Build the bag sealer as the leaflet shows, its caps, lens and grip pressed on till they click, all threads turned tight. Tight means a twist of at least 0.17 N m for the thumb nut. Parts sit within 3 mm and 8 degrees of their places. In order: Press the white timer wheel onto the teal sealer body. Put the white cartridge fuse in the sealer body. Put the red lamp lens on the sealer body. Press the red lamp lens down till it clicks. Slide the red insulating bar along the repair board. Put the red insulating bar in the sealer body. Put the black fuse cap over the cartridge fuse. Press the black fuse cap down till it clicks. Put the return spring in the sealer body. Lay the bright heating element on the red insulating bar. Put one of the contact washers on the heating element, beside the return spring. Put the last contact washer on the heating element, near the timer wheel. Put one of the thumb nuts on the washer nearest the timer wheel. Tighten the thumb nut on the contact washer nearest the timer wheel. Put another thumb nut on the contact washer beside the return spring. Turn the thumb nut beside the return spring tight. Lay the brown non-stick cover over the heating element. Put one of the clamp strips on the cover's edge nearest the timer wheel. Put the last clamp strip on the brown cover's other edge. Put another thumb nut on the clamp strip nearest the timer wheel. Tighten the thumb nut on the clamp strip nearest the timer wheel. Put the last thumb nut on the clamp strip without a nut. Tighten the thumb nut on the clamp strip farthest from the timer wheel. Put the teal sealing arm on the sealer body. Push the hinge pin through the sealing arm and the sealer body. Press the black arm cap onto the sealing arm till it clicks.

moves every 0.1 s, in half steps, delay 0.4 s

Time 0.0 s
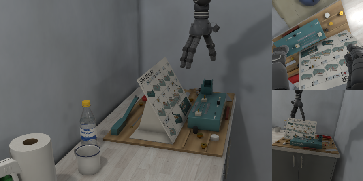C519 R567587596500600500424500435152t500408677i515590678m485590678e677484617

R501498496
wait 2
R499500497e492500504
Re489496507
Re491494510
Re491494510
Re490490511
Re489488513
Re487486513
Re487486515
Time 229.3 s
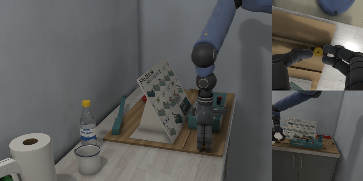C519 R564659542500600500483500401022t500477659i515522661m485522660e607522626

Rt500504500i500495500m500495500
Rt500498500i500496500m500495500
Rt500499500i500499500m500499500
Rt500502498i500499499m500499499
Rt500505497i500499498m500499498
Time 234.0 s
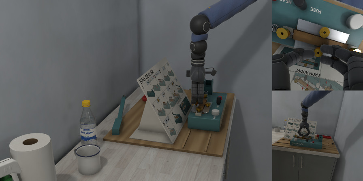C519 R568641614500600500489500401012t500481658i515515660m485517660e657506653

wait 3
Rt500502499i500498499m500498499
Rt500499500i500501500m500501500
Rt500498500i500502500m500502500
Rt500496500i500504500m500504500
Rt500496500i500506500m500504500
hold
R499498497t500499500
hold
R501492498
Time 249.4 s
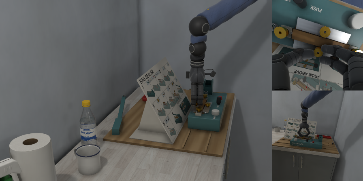C519 R568642614500600500490500401013t500481658i515517660m485515660e656507653

R501500496500528500500m500488493
R499500496500532500500t500515492i500486492
R499500496500534500500e501508503
R499500496500534500500
R499500496502532501500
R499500496502532501500
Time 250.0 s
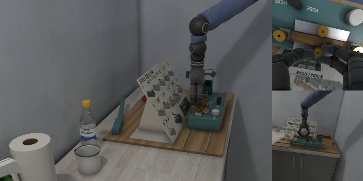C519 R568642614500600500482500402012t500481658i515517661m485515660e656508653

R499500496499534502500t500514492m500489494
R499500496499534502500
R499500496500532500500e503508503
R499500496500532500500
R499500496500532500500
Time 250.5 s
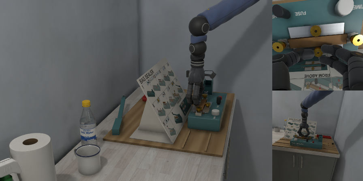C519 R568642614500600501451501413012t500481658i515517660m485515660e657510653

R499500496500524500500
R499500496500516500500
R499500496500512500500
R499500496500512500500
R499500496502512501500t500514493m500491495
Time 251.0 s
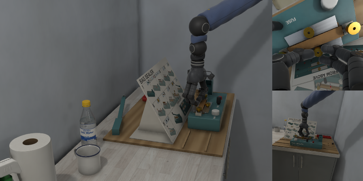C519 R568642614500600500429500429012t500481658i515517660m485514660e658511654

R499500496502512501500
R499500496500512500500
R499500496500512500500
R499500496500512500500
R499500496500512500500
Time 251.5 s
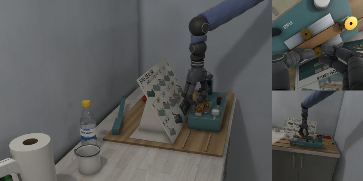C519 R568642614500600500420500440012t500481658i515517660m485514660e658512654

R499500496500512500500e500502500
R499500496500512500500
R499500496500512500500
R499500496502512501500
R499500496502512501500
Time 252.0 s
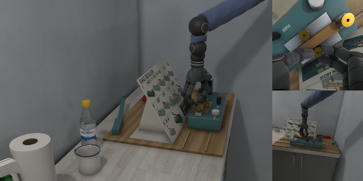C519 R568642614500600500414500448012t500481658i515517660m485514660e658513654

R499500496499514502500t500513494
R499500496499514502500
R499500496500514500500
R499500497500522500500
R499500497500530500500
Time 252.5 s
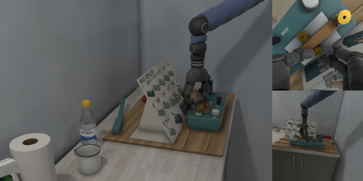C519 R568642614500600501410501457012t500481658i515516660m485514660e658513654

R501500498500534500500e502506501
R499500497500534500500
R499500497500534500500
R499500497499532502500t500512494i500490492
R499498497499524502500
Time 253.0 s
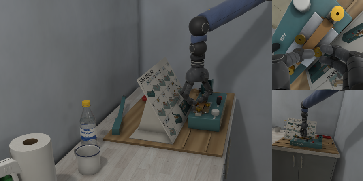C519 R568642614500600501404500473011t500481659i515515660m485515660e659515655

R501498498500494500500
hold
hold
hold
hold
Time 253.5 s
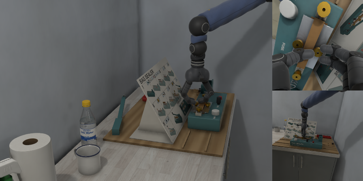C519 R568642614500600500400500499011t500481659i515515660m485515660e659516655

R501498498500506500500
R501500498500512500500
R501500498499514502500
R501500498499514502500
R501500498500514500500
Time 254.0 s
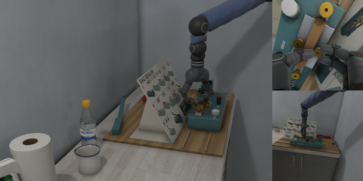C519 R568642614500600500400500494011t500481658i515515660m485515660e659516655

R501500498500512500500
R501500498500508500500i500489492m500489494
R501500498500506500500
R501500498500506500500
hold
